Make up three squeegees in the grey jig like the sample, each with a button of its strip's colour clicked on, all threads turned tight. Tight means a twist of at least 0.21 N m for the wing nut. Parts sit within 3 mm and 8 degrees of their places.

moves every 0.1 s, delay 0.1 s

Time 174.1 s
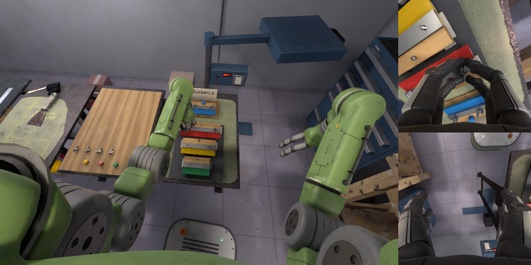C558 R597642319500600500401500517126t518426647i518574647m482574647r482426647e563605255 L487680374500600500427500568000t519505647i518494647m482493646r482508646e468619299

hold
hold
hold
Lt500493496i500512494m500508496r500490496
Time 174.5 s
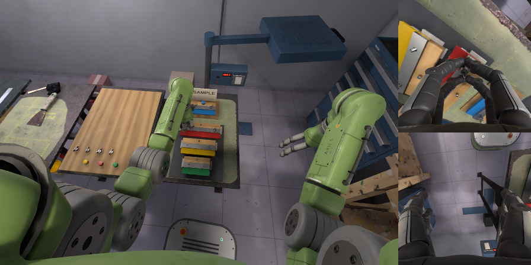C558 R597642319500600500401500517126t518426647i518574647m482574647r482426647e563605255 L486680374500600500453500588000t519505647i518494647m482493646r482508646e468620299

L500500499t500500498i500503497m500501499r500497498
L500499499t500508500i500494499m500494501r500504500
L500497499500496500500t500510500i500491500m500492501r500507501
L501492499500476500500m500492501r500507501
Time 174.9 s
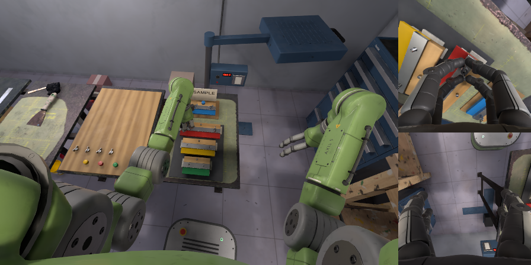C558 R597642319500600500401500517126t518426647i518574647m482574647r482426647e563605255 L487680374500600500452500588003t519510646i518491646m482490646r482511646e468620299

L502488499500453500500r500504500
L501487498499441501500i500498500m500498500e502490504
L499489496497438501500e501491505
L500493494496438501500
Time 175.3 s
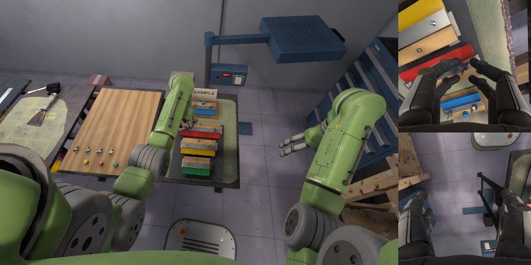C558 R597642319500600500401500517126t518426647i518574647m482574647r482426647e563605255 L487676373499600499409500540015t519516646i518485647m482484647r482516646e468617299

L502497494495437500500
L505499495496437499500
L507499497496437498500
L507501499497438498500
